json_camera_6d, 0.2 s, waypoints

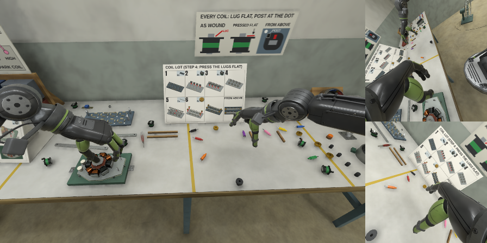R 227 43 609, -1 74 67, -44 -60 66, 96, tips 15 -12 123, 23 106 124, 6 106 125, -10 40 66, -21 39 59. L -216 101 457, -1 76 66, -96 17 -20, 33, tips 15 -23 124, 24 -70 125, 6 -71 125, -10 -40 66, -22 -39 59. Base. Head 6 41. Camera 1382, 0 -75 -66
{"right": {"position": [0.227, 0.043, 0.609], "rotation": [-0.897, 0.291, -0.334, -0.443, -0.602, 0.664], "gripper": 0.096, "thumb": [0.015, -0.012, 0.123], "index": [0.023, 0.106, 0.124], "middle": [0.006, 0.106, 0.125], "ring": [-0.010, 0.040, 0.066], "little": [-0.021, 0.039, 0.059]}, "left": {"position": [-0.216, 0.101, 0.457], "rotation": [0.264, 0.634, -0.727, -0.964, 0.167, -0.205], "gripper": 0.033, "thumb": [0.015, -0.023, 0.124], "index": [0.024, -0.070, 0.125], "middle": [0.006, -0.071, 0.125], "ring": [-0.010, -0.040, 0.066], "little": [-0.022, -0.039, 0.059]}, "base": [0.000, 0.000, 0.000], "head": [0.098, 0.719]}

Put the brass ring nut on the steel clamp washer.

{"right": {"position": [0.222, 0.042, 0.608], "rotation": [-0.896, 0.296, -0.330, -0.443, -0.599, 0.667], "gripper": 0.096, "thumb": [0.015, -0.013, 0.123], "index": [0.024, 0.105, 0.125], "middle": [0.007, 0.106, 0.126], "ring": [-0.010, 0.040, 0.066], "little": [-0.021, 0.039, 0.059]}, "left": {"position": [-0.222, 0.101, 0.458], "rotation": [0.264, 0.632, -0.729, -0.965, 0.172, -0.201], "gripper": 0.033, "thumb": [0.015, -0.022, 0.124], "index": [0.024, -0.070, 0.125], "middle": [0.006, -0.071, 0.125], "ring": [-0.010, -0.040, 0.065], "little": [-0.021, -0.039, 0.058]}, "base": [0.006, -0.007, 0.004], "head": [0.101, 0.718]}
